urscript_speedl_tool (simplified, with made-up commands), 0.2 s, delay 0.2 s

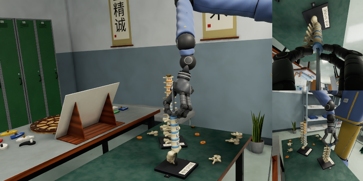R 146 334 1107, -34 90 -25, 54 -3 -84, 22, tips 0 -24 159, 15 24 161, -15 18 159. Base. Camera 596, -1 18 98, 100 7 0

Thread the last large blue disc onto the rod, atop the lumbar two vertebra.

speedl(in_tool([0.000, 0.000, 0.000, 0.00, 0.00, 0.00]), a=5)
rq_move(243)
set_thumb([0.000, 0.000, 0.000])
set_index([0.000, 0.000, -0.005])
set_middle([0.000, 0.000, 0.000])
set_base([0.000, 0.000, 0.00])
